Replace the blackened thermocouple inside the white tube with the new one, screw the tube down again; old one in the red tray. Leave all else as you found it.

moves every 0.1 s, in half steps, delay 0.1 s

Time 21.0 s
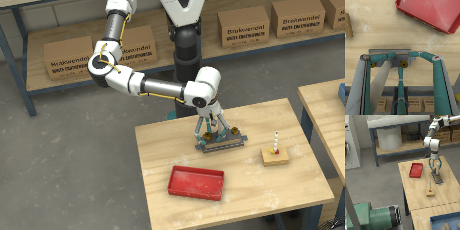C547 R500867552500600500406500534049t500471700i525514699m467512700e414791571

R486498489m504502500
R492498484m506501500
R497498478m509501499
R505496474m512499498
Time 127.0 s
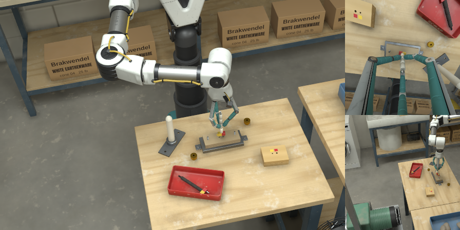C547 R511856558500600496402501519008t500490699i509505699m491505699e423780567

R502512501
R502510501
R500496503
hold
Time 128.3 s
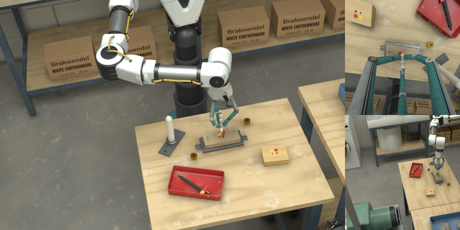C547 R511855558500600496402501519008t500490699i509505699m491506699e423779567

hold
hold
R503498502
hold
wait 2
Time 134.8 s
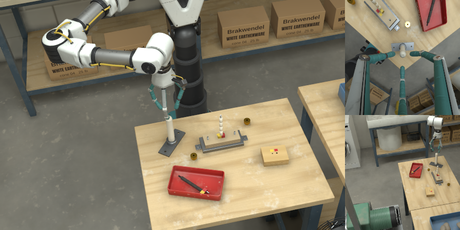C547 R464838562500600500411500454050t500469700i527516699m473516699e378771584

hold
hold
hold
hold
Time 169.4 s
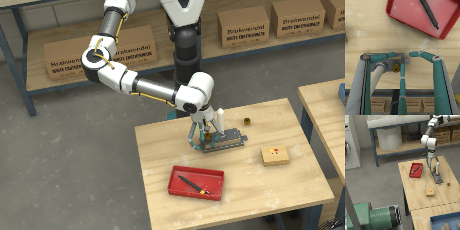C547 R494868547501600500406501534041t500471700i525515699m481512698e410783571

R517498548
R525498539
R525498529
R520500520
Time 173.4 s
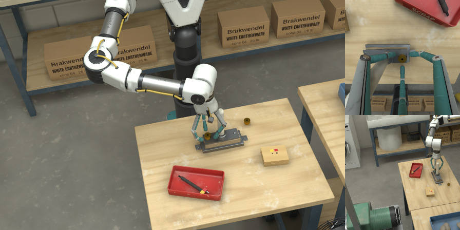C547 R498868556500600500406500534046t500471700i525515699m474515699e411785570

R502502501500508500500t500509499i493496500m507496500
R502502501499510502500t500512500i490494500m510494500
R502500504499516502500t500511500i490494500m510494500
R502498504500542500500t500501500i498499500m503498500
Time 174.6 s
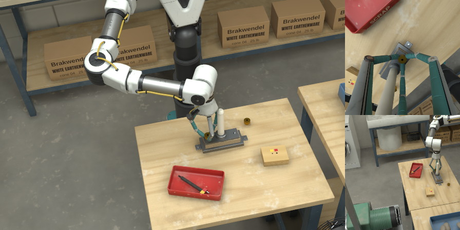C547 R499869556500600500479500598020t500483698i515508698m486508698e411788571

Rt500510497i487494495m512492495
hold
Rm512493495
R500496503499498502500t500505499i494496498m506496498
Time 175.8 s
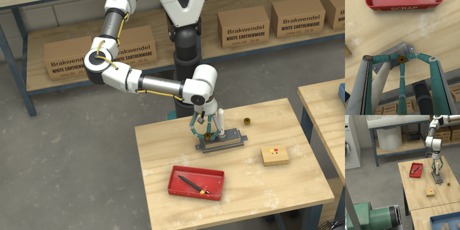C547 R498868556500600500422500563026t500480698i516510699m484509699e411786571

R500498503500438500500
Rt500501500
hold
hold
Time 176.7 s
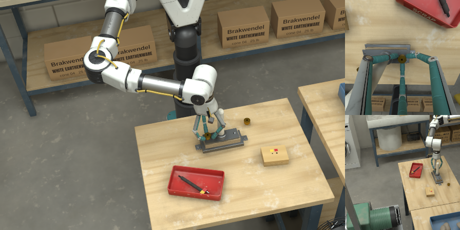C547 R498869556501600500406501533025t500478699i515509700m485509700e411785571

R503498502500542500500t500511497i487493495m513492495
R503498502500574500500t500517494i478488490m521487490
R503496502500600500500t500516495i476487490m523486490
R502496501500614500500e499504502
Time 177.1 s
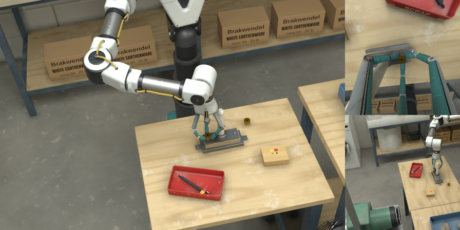C547 R498869556501600500415500553020t500482698i515507699m487509699e411786571

R502496501500618500500i476489490m521485490
R502496501500612500500
R500496503500580500500
hold
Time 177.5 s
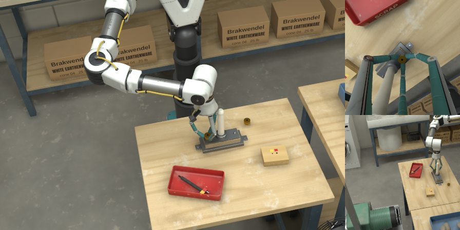C547 R499869556501600500467500595020t500483698i514507699m488509699e411787571

hold
hold
Rt500512497i480491492m518488492
Rt500509498i483493494m515490494
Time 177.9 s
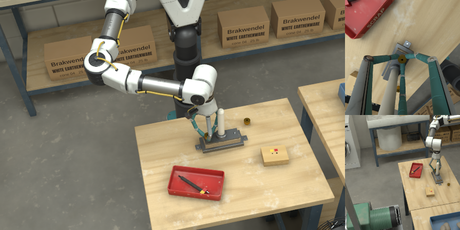C547 R498869556501600500485500599020t500482698i514507699m487508699e411788571

R502496501499498502500t500504499i491497497m508495497
R502496501499494502500t500500499i500499500m501500500
R502498501500472500500t500499500i501500500m500501500
R500498503500438500500t500499500i501500500m499500500
R500498503500408500500t500499500i501500500
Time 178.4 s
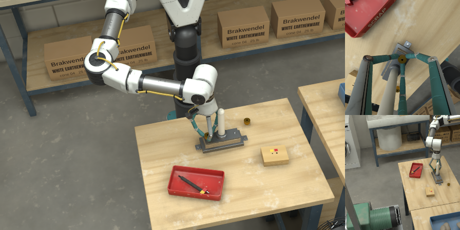C547 R499868556500600500480500598023t500481698i515509699m485509699e411787571

R500498503500390500500
R500498503500384500500m501500499
R502498501500380500500
R502498501499400502500
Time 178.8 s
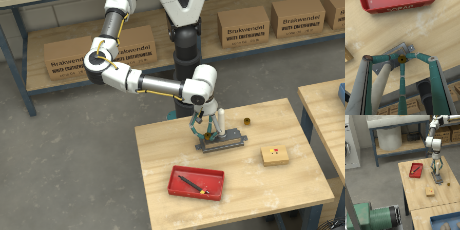C547 R498868556500600500428500570025t500480698i516509699m484509699e411786571

R503498502499438502500
hold
hold
R500498503t500502500
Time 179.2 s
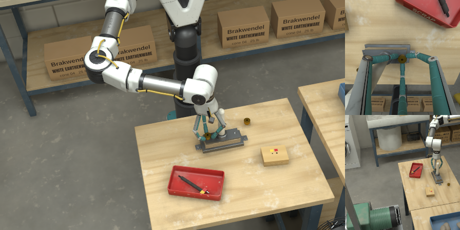C547 R498869556500600500405500532025t500480698i516509699m484509699e412785570

hold
Rt500498502i497499500m501499501
R500498503500504500500t500496502i496498500m502498501
R500498503500508500500t500497501m503498501
R502498504500510500500t500504499i495497498m504497498
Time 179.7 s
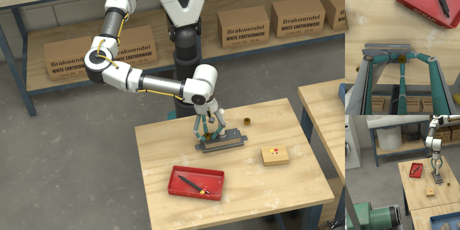C547 R498869556500600500405500532025t500478700i515508700m485509700e412785570

R503498502500516500500t500513496i486493494m513493494
R503498502500542500500t500519494i477488490m522488490
R503496502498574499500t500517494i475487489m523487490
R502496501498600499500t500513496i478490491m518487492
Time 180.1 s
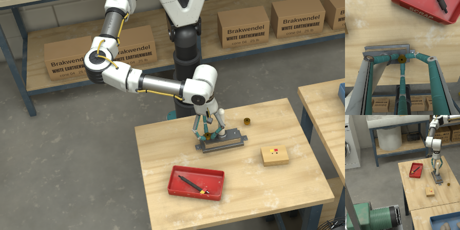C547 R498869556500600500410500543020t500482698i515506699m487509699e412785570

R500496503500614500500t500515495i474491490m518483491e495508504
R502496504501618498500i474495490m517480490
R503496502500612500500t500516495i473496490m516477490
R505496504500580500500i474499491m514474490
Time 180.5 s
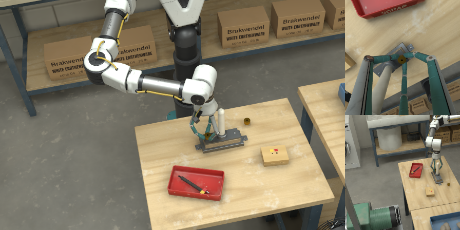C547 R498869556500600500452500588019t500483698i514501698m492514698e411787571

Ri475503492m510471491
Rt500516495i477506493m508469491
Ri478508494m508468491
hold
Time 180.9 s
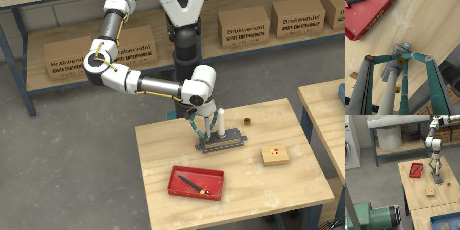C547 R497869556500600500485500599016t500484698i510498697m493515698e411788571

Ri478510494
R503498502500500500500
hold
hold
Ri487496495
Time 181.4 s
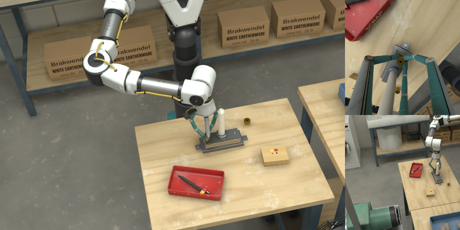C547 R497869556499600501486499599015t500483698i503510697m493513698e411788571

Ri493482494m508471491
hold
R510498497498496499500t500509497i495492497m507490496
R512496497498492499500t500501500i499503500m500501500
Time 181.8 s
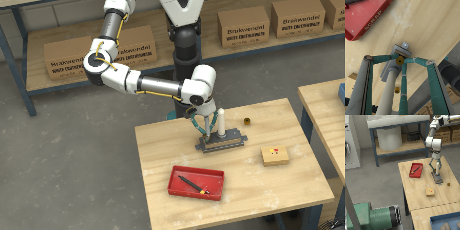C547 R497869557499600501486499599016t500481699i500510696m492511698e411788571

R515494496498470499500t500500499i500503500m499501500
R513496500500438497500t500499500i500502500m497500500
R509496502498408499500t500499500i500500499m498499500
R503498502498390499500t500498500i500499499m498500500
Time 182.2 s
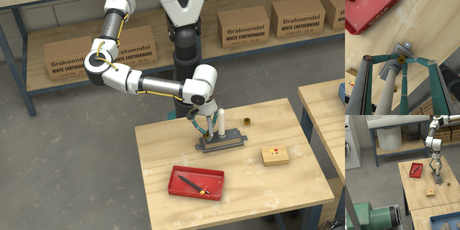C547 R498869556500600500471500596023t500480698i503516697m490514698e412787571

R500498503500382500500i499498499
R499498502500378500500t500501500
R500498500500400500500t500502500
R502498501500438500500t500502500
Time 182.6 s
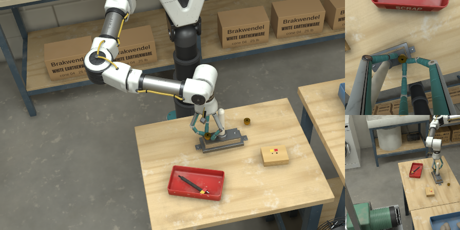C547 R499869556500600500417500556025t500479698i502517696m489514698e412786571

hold
Ri500497499
hold
Ri501496500
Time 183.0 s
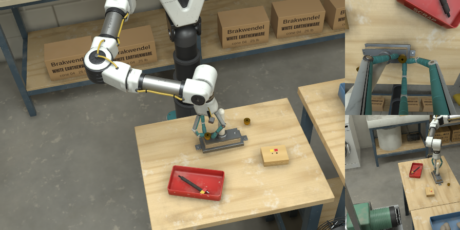C547 R498869556500600500405500531024t500480698i502517696m489514698e411785570

Rt500500501i513491504m497494501
R502496501500504500500t500502501i513492504m499493501
R502496501500508500500
R502498501500510500500t500504500
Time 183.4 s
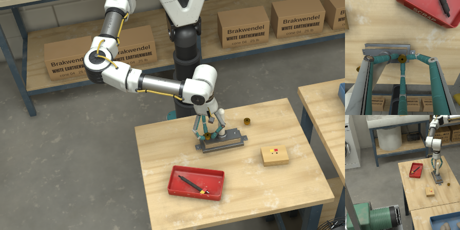C547 R498868556500600500405500532023t500481699i515511700m486509700e411785570

R502498501500516500500t500505498i490495497m508495497
R500498503499542502500t500511496i482492493m515490493
R500498503499574502500t500512496i480491493m517489493
R502498501500600500500i481492493
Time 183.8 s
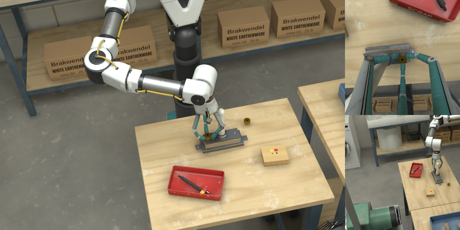C547 R498868556500600500412500547020t500482699i514509699m488509699e411785571

R502498501498614499500t500514495i479491492m515486493
R503498502498618499500t500515495i477494492m516483492e495508504
R502498504500612500500t500516495i474495491m516478491
R504496505500580500500t500517494i472498490m514474490
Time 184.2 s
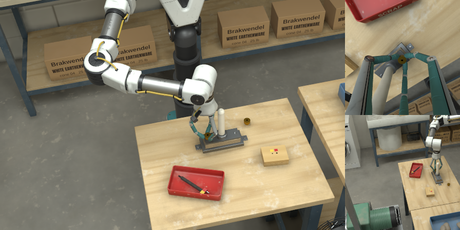C547 R498869556500600499460501592019t500483698i514503698m492515698e411787571

Ri473502491m512471490
Ri474506491m510468490
Ri476508492m509467490
hold
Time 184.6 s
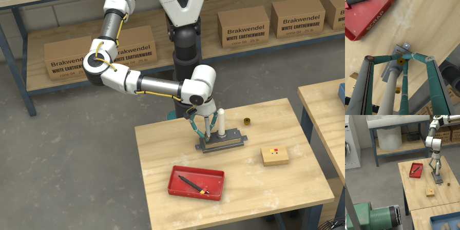C547 R497869556500600500485500599015t500484698i510500697m494515698e411788571

Ri478508493
R503498502500500500500
R503498500t501517494i488495495
Rt501518494i492481494m507471491
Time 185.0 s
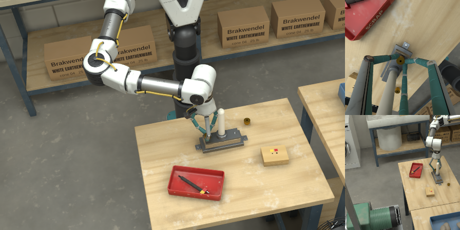C547 R497869556499600500486500599018t500482698i499514695m493513698e411788571

hold
hold
Rt501519494i491487495
hold
R508498496498498499500t501511497i494493497m509489496
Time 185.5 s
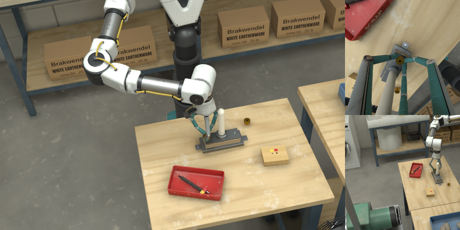C547 R497869557499600500486500599015t500481698i502510695m493511698e411788571

R512496497498492499500t500502500i499499500m501497500
R514496498500476497500t500499500i502500500m498500500
R513496500500444497500t500498500i502499500m496499500
R510496500500414500500t500498500i502498499m495498500
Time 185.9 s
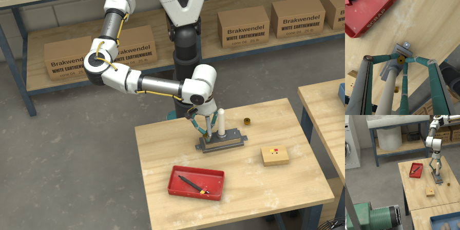C547 R498869556500600500478500598021t500479699i504513696m493515698e411788571

R504496501500392500500t500498500i501498499m497499500
R503498500500382500500i500497499
R500498500500378500500t500501500i500496499
R502498501498390499500t500502500i500494500
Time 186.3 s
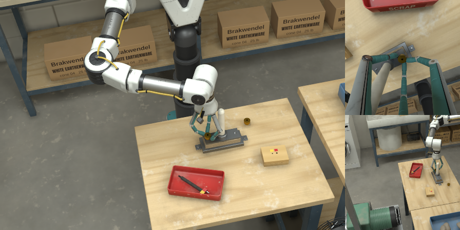C547 R498869556500600500420500560024t500478699i505515696m489513698e412786571

R502496501498428499500t500503500
Ri499493499
hold
R504498501500496500500i500492499
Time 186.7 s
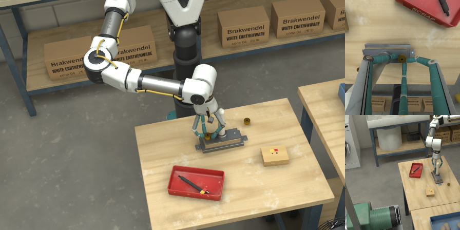C547 R498868556500600500405500533022t500480699i504515696m489513698e411785571

Rt500501499
Ri501491499
Rt500498501i512490503m496495501
R504498501500502500500t500499501i509492503m497495501
R504498501499506502500t500507498i499488499m507491497
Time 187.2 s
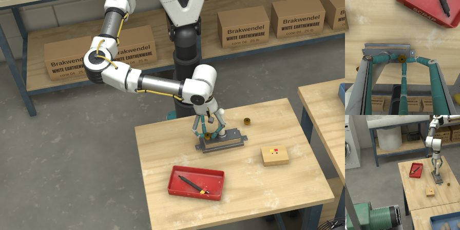C547 R498869556500600500405500532023t500479699i506514697m488512698e411785571

R503498502500510500500t500515495i481487492m518488492
R503498502500514500500t500517494i476486489m522486490
R503496502500536500500t500515495
R503496502500568500500
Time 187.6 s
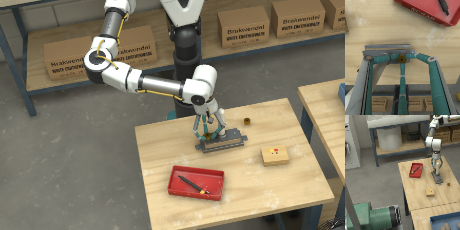C547 R498869556500600500407500536020t500482698i514508699m487509698e411785571

R503496502500596500500i475488490
R502496501500610500500i474491490m518484491
R502496504500596500500i473494490m517481491
R502496504500572500500i473495490m514478491
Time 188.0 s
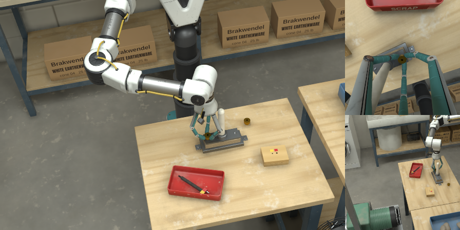C547 R498869556500600500434500576020t500483697i515504699m491513698e411787571

R502496504500552500500i473498490m512475491e497500500
R506496505498542499500i475500491m511473491
R508496503498540499500i476502492m510472491
R508496503500538500500i476504492m509470491
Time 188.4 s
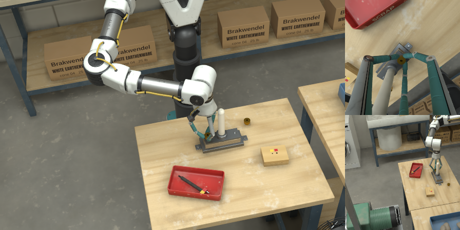C547 R498869556500600500467500594018t500483697i512501697m493514698e411788571

R503498502500494500500
Rt500515495i477506493m508469491
Ri478507494
hold
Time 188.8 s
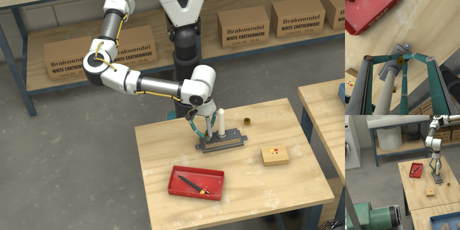C547 R497869556500600500472500596016t500483697i510502697m492514698e411788571

hold
Rt500512496i494493497m512483493
R512498501t500504499i503496500m503493498
R514496501t500501500i506498501m500501500
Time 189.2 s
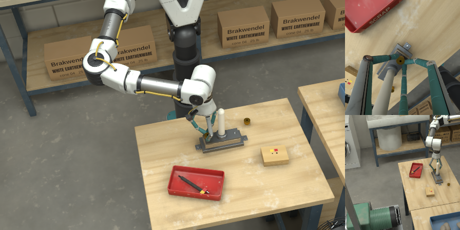C547 R497869556500600500471500596019t500481698i498514695m491513698e411788571

R514492501500496500500t500499500i506497501m498500500
R512476501500476500500t500499500i504497501m497500500
R507456500499454502500t500498500i502497500m497501500
R504440501497440500500t500494500i506499500m493503500
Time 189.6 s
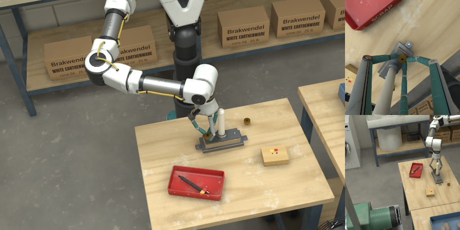C547 R499868556500600500467500594023t500480698i507516698m490514698e412787571

R505428504500438500500t500488501i518503501m487504501
R502408504500456500500t500491501i517503502m487502501
R502388504500476500500t500496501m491500501
R500374503i504500501
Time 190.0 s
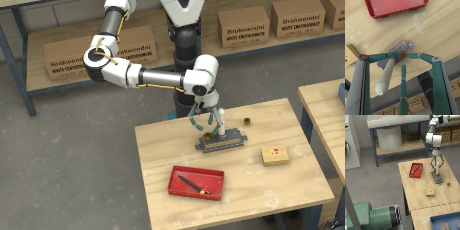C547 R500856556500600500438500579045t500469699i523516699m477517699e412781570

R504372505500496500500
R514390511502486501500m499499500
R526416519502472501500i501500500
R539450527500456503500m499500500
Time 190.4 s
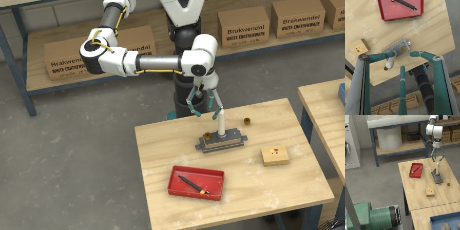C547 R500835556501600499434501575049t500469699i526516699m474516699e412771568

R550474533499444502500
R558490536500436500500
R559496537500434500500
R558498539500432500500
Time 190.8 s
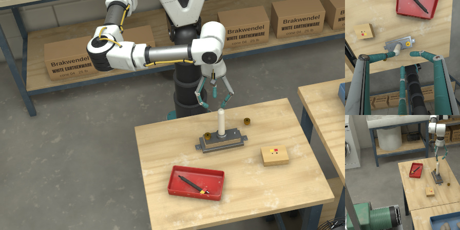C547 R508829561500600499414500551050t500469699i527516699m473516699e420768567

R558498539500432500500
R558500539500432500500
R557500538500434500500
R555504537500434500500
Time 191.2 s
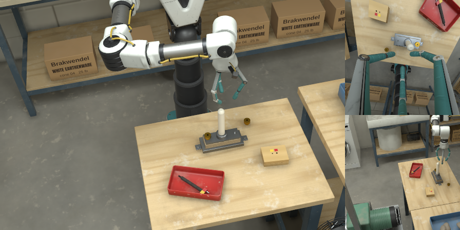C547 R518829568500600500401500513050t500469699i527516699m473516699e430768566

R552506534500432500500
R549510532500432500500
R544514528500432500500
R539518527500434500500
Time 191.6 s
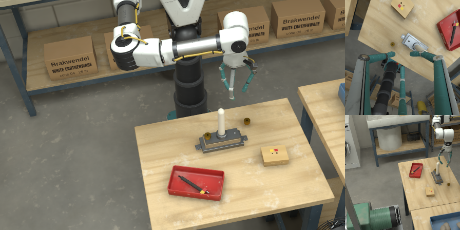C547 R526830573500600500404500472050t500469699i527516699m473516699e439768566

R538524526500436500500
R542544527500450500500
R545570529500466500500
R538596526
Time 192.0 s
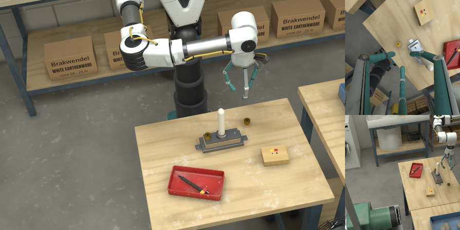C547 R533835578500600500421499439050t500469699i527516699m473516699e446770567

R528614519
R514620511
R506616505
R502598504498500499500
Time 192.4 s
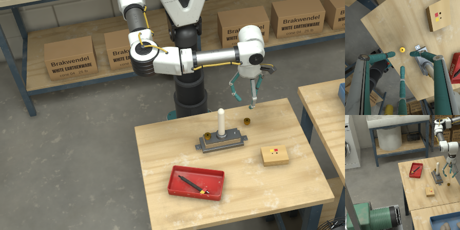C547 R539853581499600500425499433050t500469699i527516699m473516699e451780568

R500578503
R500546503
R500522503
hold
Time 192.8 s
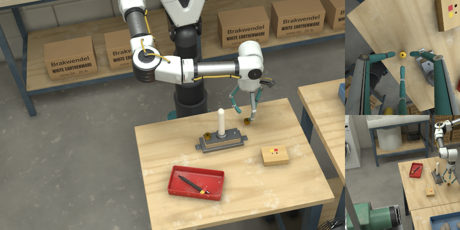C547 R539868581500600500425499433050t500469699i527516699m473516699e451787570

hold
hold
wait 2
R499522502i499499500m501499500
R497544500t500506499i492495498m508495498
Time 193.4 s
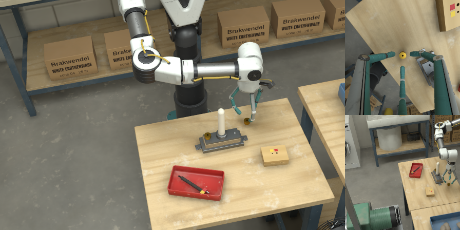C547 R539869581500600499425500433050t500469699i527516699m473516699e451788570

R497556500t500501500i498499500m501499500
R499548502t500504499i495497499m505497499
R500530503t500499501i502501501m498501501
Ri502501501
